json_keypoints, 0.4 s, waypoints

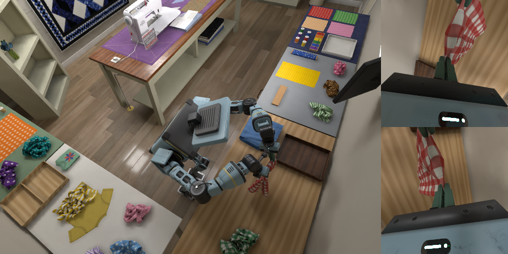R 632 -57 332, 47 24 -85, 88 -9 47, 3. L 638 65 328, 46 -24 -86, -89 -2 -46, 4. Base. Camera 561 -647 1576, -33 46 -82, 87 48 -8
{"right": {"points": [574.6, -85.5, 433.5, 621.3, -56.0, 326.4, 641.8, -58.1, 337.3]}, "left": {"points": [583.8, 94.2, 431.2, 628.0, 65.2, 322.9, 648.8, 65.6, 333.8]}, "base": [0.0, 0.0, 0.000]}

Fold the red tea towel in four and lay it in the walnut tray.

{"right": {"points": [573.7, -85.1, 433.2, 621.8, -55.7, 326.8, 639.8, -57.6, 336.4]}, "left": {"points": [583.7, 94.3, 431.3, 629.5, 65.5, 323.7, 647.2, 65.8, 333.0]}, "base": [2.1, 4.6, 0.000]}
